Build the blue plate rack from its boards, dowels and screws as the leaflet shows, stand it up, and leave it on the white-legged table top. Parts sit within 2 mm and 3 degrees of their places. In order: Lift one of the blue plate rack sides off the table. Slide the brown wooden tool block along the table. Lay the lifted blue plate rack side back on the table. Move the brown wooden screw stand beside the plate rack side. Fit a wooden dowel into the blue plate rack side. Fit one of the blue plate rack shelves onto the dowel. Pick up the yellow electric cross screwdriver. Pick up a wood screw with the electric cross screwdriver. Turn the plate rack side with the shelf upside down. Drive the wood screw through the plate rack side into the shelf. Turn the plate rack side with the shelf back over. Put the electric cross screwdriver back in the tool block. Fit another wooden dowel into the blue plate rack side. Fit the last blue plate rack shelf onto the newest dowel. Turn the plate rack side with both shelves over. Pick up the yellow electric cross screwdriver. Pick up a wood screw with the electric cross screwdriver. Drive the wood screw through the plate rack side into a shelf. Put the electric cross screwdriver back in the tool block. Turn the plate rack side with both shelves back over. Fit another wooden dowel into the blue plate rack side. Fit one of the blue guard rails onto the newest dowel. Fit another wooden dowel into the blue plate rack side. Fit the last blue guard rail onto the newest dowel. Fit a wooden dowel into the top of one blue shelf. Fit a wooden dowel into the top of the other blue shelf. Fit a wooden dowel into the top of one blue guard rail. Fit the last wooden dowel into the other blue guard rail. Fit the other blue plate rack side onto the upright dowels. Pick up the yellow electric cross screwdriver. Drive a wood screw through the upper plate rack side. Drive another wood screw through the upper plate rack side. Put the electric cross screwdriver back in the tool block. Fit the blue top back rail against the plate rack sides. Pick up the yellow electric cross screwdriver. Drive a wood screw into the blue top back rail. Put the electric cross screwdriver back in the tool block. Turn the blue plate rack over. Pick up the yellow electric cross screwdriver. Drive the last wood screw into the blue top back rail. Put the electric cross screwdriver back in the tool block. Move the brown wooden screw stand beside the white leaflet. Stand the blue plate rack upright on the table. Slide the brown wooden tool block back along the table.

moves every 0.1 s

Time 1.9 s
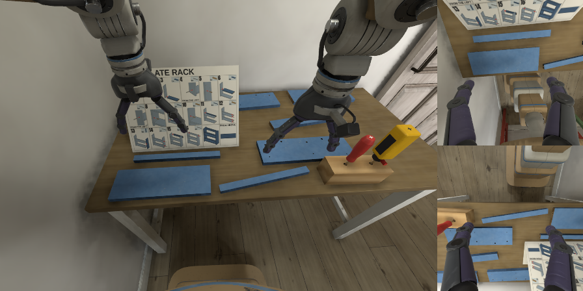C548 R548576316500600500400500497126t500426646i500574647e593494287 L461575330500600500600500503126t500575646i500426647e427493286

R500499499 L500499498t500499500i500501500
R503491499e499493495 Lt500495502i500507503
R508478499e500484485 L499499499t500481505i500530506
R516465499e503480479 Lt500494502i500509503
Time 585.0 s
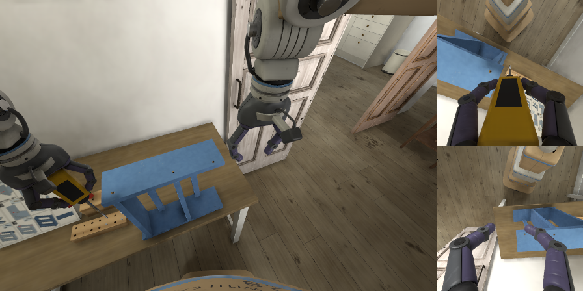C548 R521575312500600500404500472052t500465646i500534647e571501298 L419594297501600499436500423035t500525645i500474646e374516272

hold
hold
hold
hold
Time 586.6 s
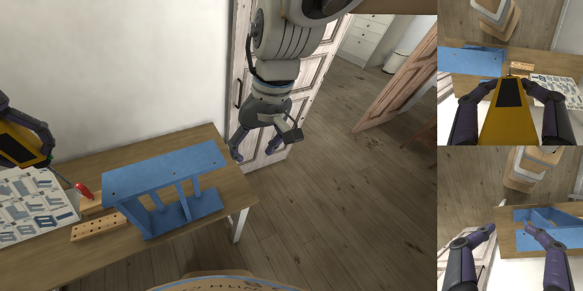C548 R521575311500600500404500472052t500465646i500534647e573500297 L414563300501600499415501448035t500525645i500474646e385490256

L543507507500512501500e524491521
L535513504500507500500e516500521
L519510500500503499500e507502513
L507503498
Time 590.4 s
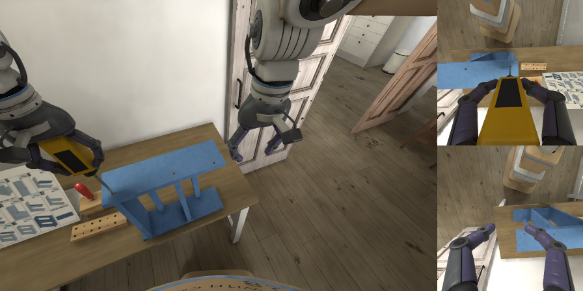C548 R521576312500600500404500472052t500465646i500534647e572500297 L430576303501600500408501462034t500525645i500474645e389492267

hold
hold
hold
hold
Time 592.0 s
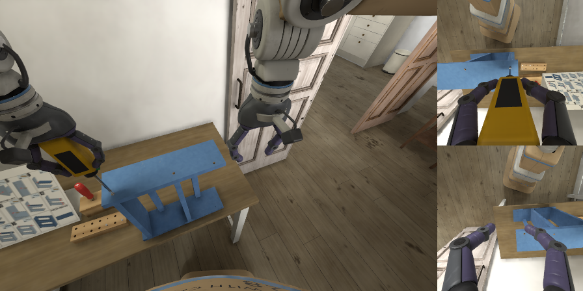C548 R521576312500600500404500472052t500465646i500534647e572500297 L430577303501600499408501461034t500525645i500474646e389492267

hold
hold
L501502498
hold
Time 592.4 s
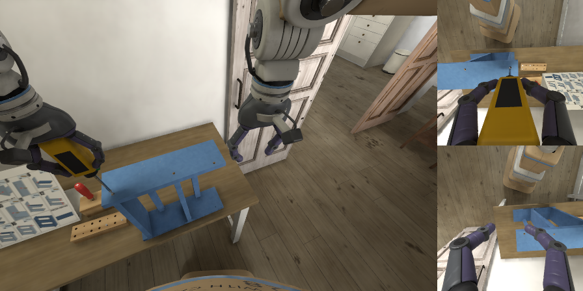C548 R521576312500600500404500472052t500465646i500534647e572500297 L429577303501600499408501461034t500525645i500474646e389492267

hold
hold
hold
hold
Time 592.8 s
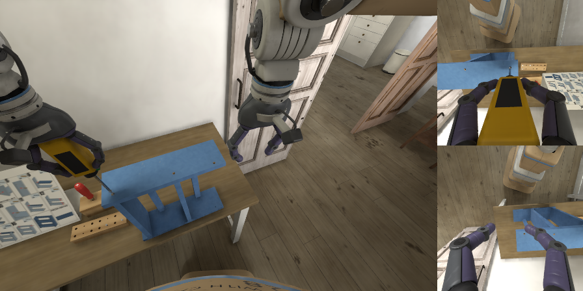C548 R521576312500600500404500472052t500465646i500534647e572500297 L430577303501600499408501461034t500525645i500474646e389492267

hold
hold
hold
hold
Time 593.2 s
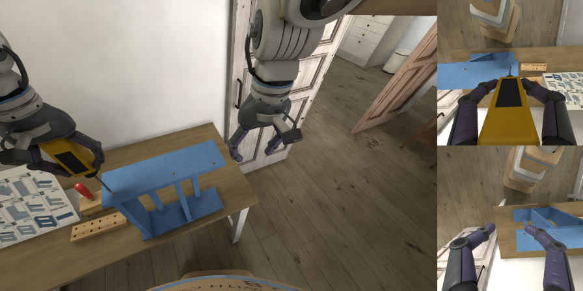C548 R521576312500600500404500472052t500465646i500534647e572500297 L429577303501600499408501461034t500525645i500474646e389492267

hold
hold
hold
hold
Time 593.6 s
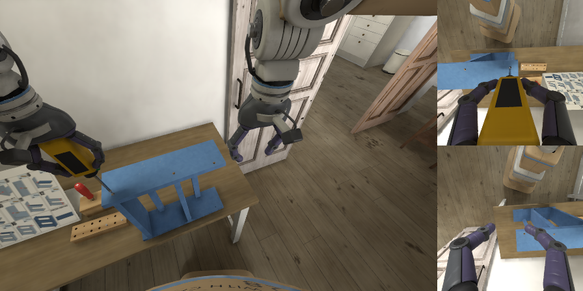C548 R521576312500600500404500472052t500465646i500534647e572500297 L429577303501600499408501461034t500525645i500474646e389492267

hold
hold
hold
hold
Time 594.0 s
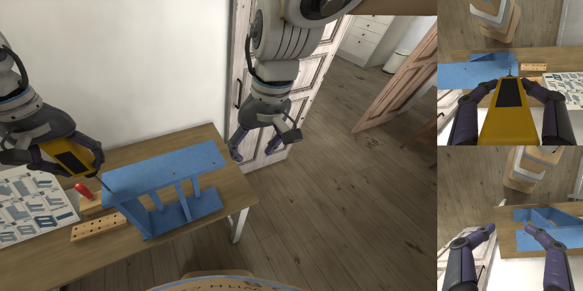C548 R521576312500600500404500472052t500465646i500534647e572500297 L429577303501600499408501461034t500525645i500474646e389492267

hold
hold
hold
hold
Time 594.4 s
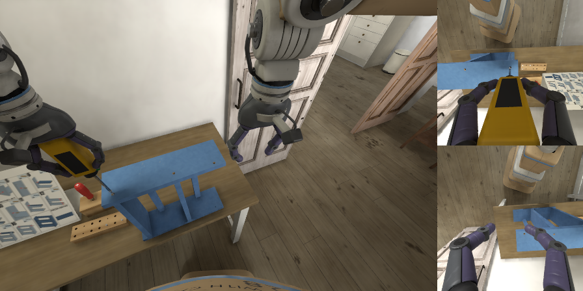C548 R521576312500600500404500472052t500465646i500534647e572500297 L429577303501600499408501461034t500525645i500474646e389492267

hold
hold
hold
hold
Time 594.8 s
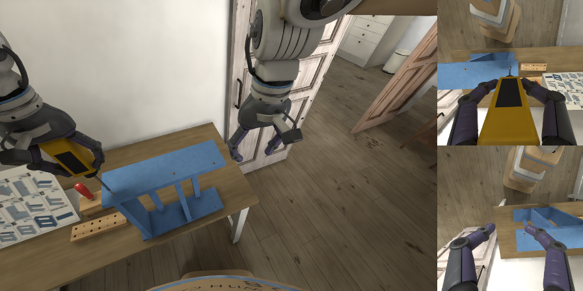C548 R521576312500600500404500472052t500465646i500534647e572500297 L429577303501600499408501461034t500525645i500474646e389492267

hold
hold
hold
L500504498
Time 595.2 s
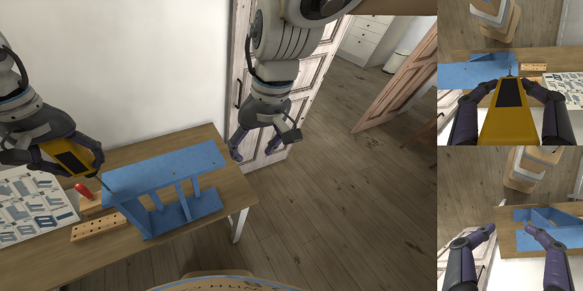C548 R521576312500600500404500472052t500465646i500534647e572500297 L429577303501600500408501461034t500525645i500474646e389492267

L499506498
L499507497
hold
L499507499
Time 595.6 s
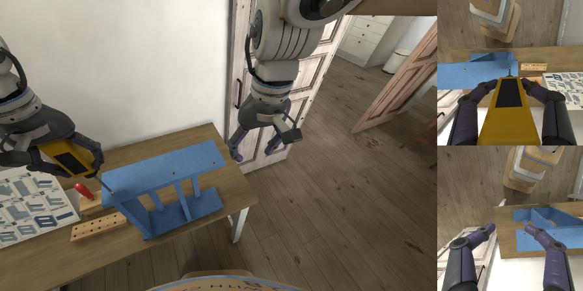C548 R521576312500600500404500472052t500465646i500534647e572501297 L429577303502600500408502461034t500525645i500474645e388493267

hold
L500507499
L500508498
hold
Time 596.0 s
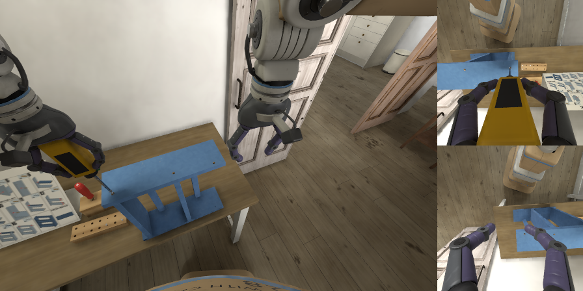C548 R521576312500600500404500472052t500465646i500534647e572501297 L429578303502600500408502461034t500525645i500474645e388493268

hold
L499508499
hold
hold
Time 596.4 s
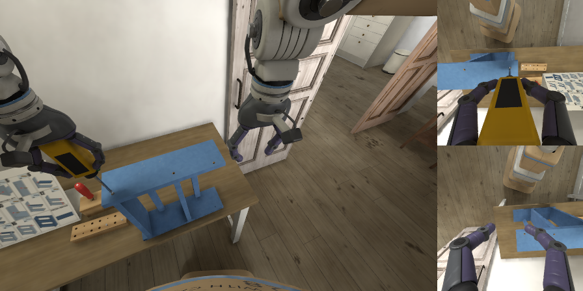C548 R521576312500600500404500472052t500465646i500534647e572501297 L429578303502600500408502461034t500525645i500474645e388493268

L500508498
hold
hold
L499508499
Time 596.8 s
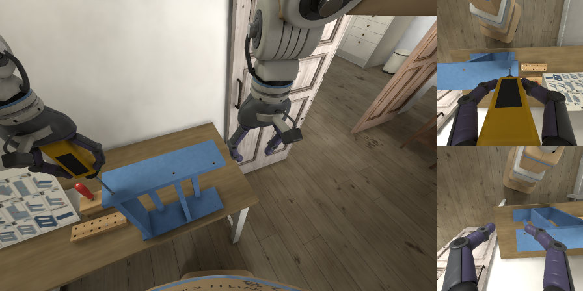C548 R521576312500600500404500472052t500465646i500534647e572501297 L429578303502600500408502461034t500525645i500474645e388493268

hold
hold
L499508498
hold
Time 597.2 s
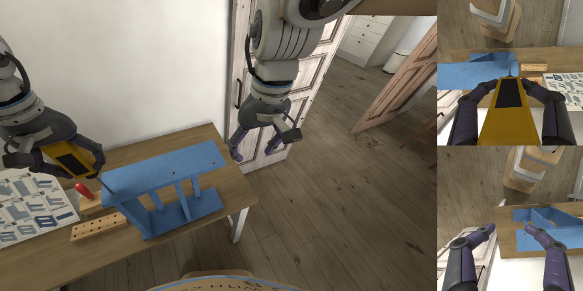C548 R521576312500600500404500472052t500465646i500534647e572501297 L429579303502600500408502461034t500525645i500474645e388494268

hold
L500508499
hold
L500505499
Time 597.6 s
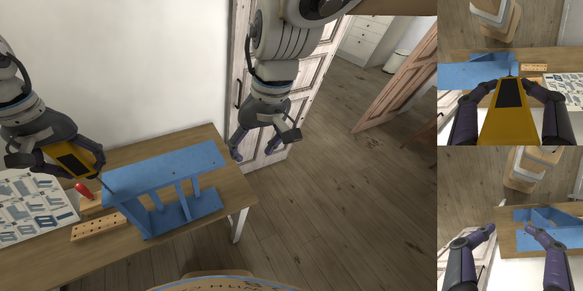C548 R521576312500600500404500472052t500465646i500534647e572501297 L429579303502600500408502461034t500525645i500474645e388494268

L500503499
L501502499
hold
hold
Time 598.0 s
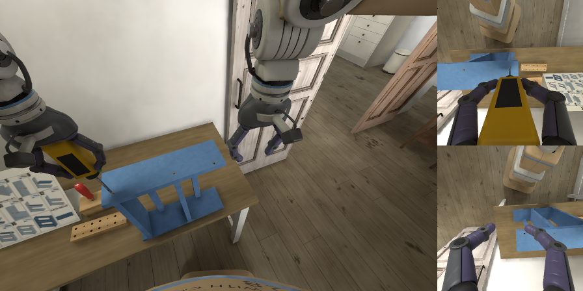C548 R521576312500600500404500472052t500465646i500534647e572500297 L429579303502600499408501461034t500525645i500474645e389493268

L500505497
L499508497
L499508498
L499508498
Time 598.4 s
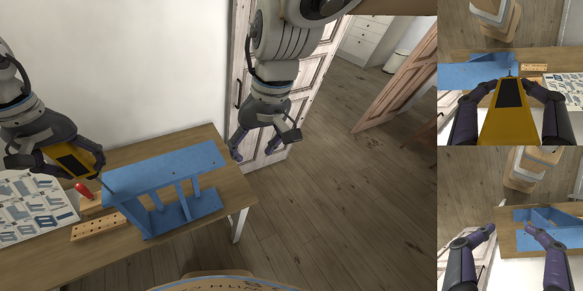C548 R521576312500600500404500472052t500465646i500534647e572500298 L429579303502600500408502461034t500525645i500474645e388494268

L499509499
hold
hold
L499510498
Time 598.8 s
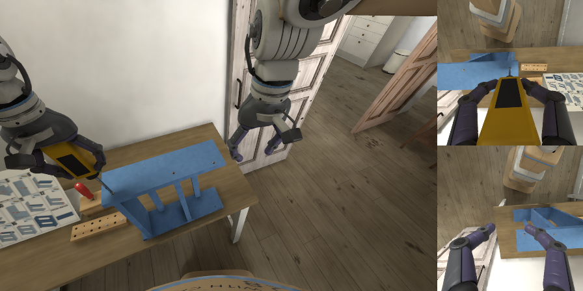C548 R521576312500600500404500472052t500465646i500534647e572501298 L429579303502600500408502461034t500525645i500474645e388494268

hold
hold
L499510499
hold
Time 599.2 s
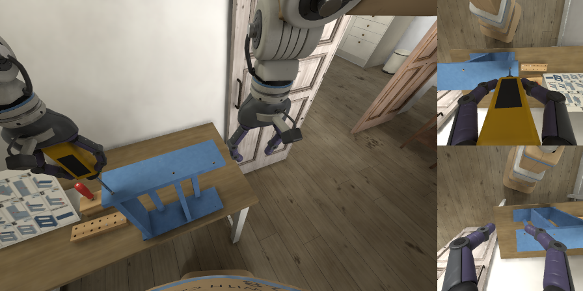C548 R521576312500600500404500472052t500465646i500534647e572501298 L429580303502600500408502461034t500525645i500474645e388494269

L498510498
L498510498
hold
L499510498
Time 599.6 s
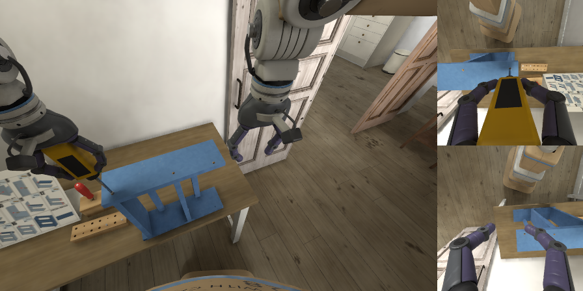C548 R521576312500600500404500472052t500465646i500534647e572501298 L429580303502600500408502461034t500524645i500474645e387494269

L499510498
L499510499
L499511499
hold
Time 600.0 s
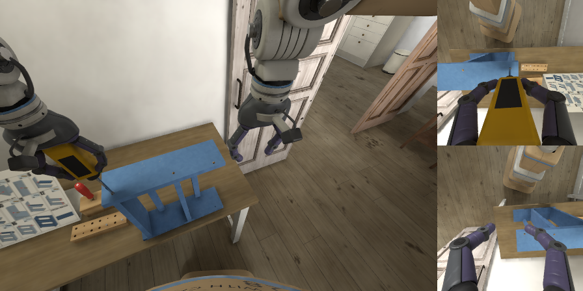C548 R521576312500600500404500472052t500465646i500534647e572501298 L429580303502600500408502460034t500525645i500474645e387495269

L498511498e502502504
hold
hold
L499511498
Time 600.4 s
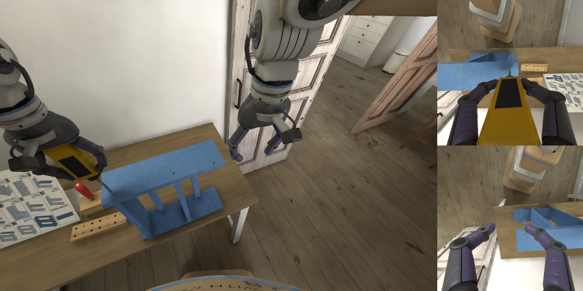C548 R521576312500600500404500472052t500465646i500534647e571501298 L429581303502600500408502460034t500524645i500474645e388494269

hold
L498511498
hold
L499511498
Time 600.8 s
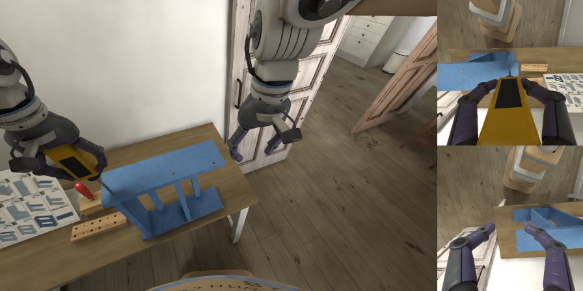C548 R521576312500600500404500472052t500465646i500534647e571501298 L429581303502600500408502460034t500524645i500474645e387494269

L499512498
hold
L498512499
hold
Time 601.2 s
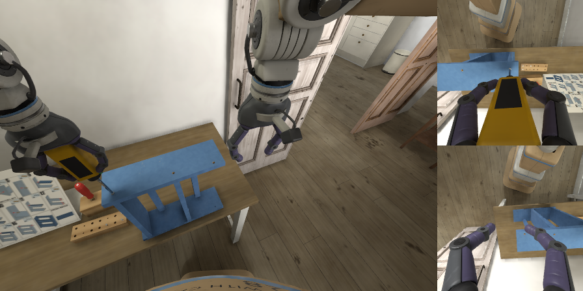C548 R521576312500600500404500472052t500465646i500534647e571501298 L429581304502600500408502460034t500525645i500474645e388494269

hold
hold
hold
hold
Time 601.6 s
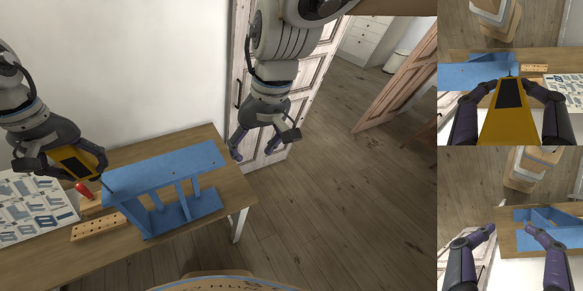C548 R521576312500600500404500472052t500465646i500534647e571501298 L429582304502600500408502460034t500524645i500474645e388495269

hold
hold
hold
hold
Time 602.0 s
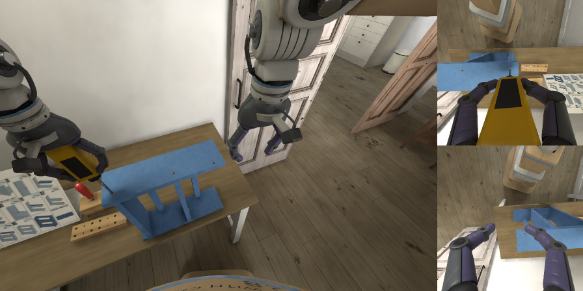C548 R521576312500600500404500472052t500465646i500534647e571501298 L429582303502600500408502460034t500524645i500474645e388495269

hold
hold
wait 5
L499504498
L500499499
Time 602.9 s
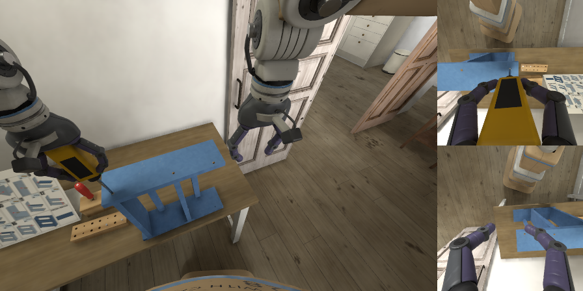C548 R521576312500600500404500472052t500465646i500534647e572501298 L429581303502600500409502460034t500525645i500474645e387495269

L501493499
L502486499
L502478498
L503475497
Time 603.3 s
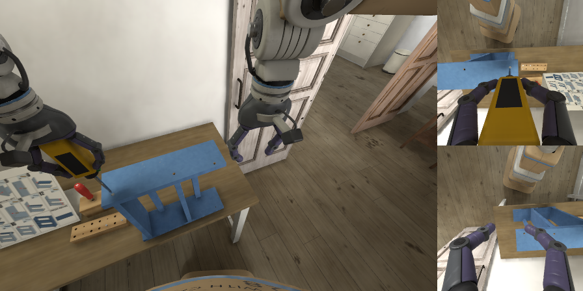C548 R521575311500600500404500472052t500465646i500534647e573500296 L429577303502600499408502462034t500525645i500474646e389492266

L503482497
hold
hold
hold
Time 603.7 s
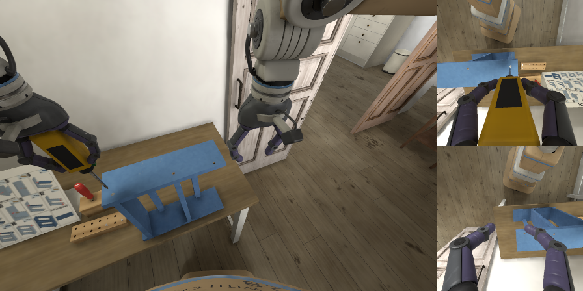C548 R521576311500600500404500472052t500465646i500534647e572500297 L429573303502600499407501462034t500525645i500474646e389491265

hold
hold
L501497497
L501498497
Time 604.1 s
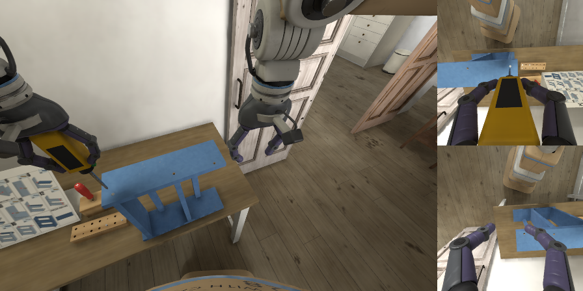C548 R521576311500600500404500472052t500465646i500534647e573500296 L430573303502600499407501462034t500525645i500474646e390491265

hold
hold
hold
L487504493499499505500
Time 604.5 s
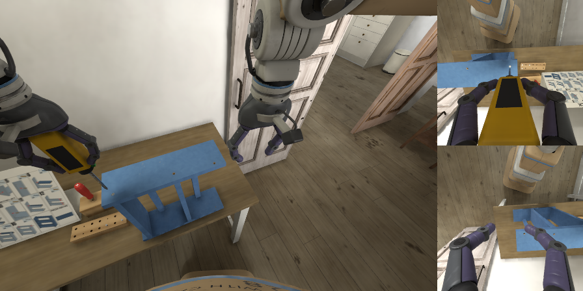C548 R521576311500600500404500472052t500465646i500534647e572500297 L429573302501600499408501462034t500525645i500474646e389491265

L472511488497498510500e500501500
L461519483496499513500e499503501
L456524479495501515500e496506504
L456528477495504514500e494510506
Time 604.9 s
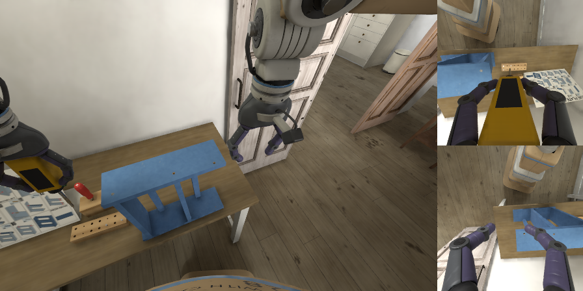C548 R521575311500600500404500472052t500465646i500534647e572500297 L413581296484599493409483462034t500525645i500474646e387492265

L461531478496508513500
L472539491500511511500
L481546505503510510500
L485550511501496507500
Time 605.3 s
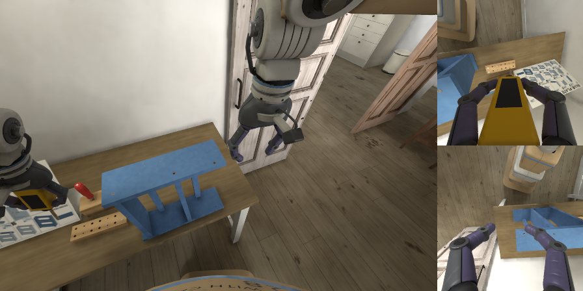C548 R521575311500600500404500472052t500465646i500534647e573500297 L398601294467594494410467473034t500525645i500474646e386501273

L484553509499481504500
L482554502498474502500
L482555497499471500500e488550512
L493552503503472494500e482553501
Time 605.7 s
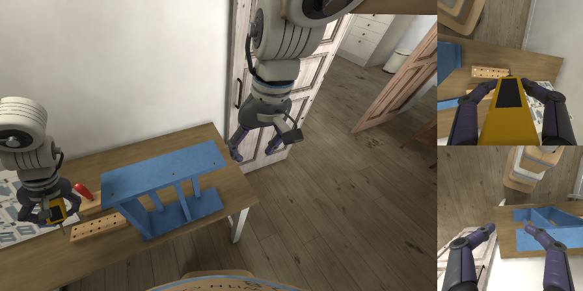C548 R521575311500600500404500472052t500465646i500534647e572500296 L390626294471593479427464442034t500525645i500474646e385520282

L504552511508473489500e478553491
L507549520513473486500e476551482
L503544526516475486500e478543476
L492535524516478489500e482528476
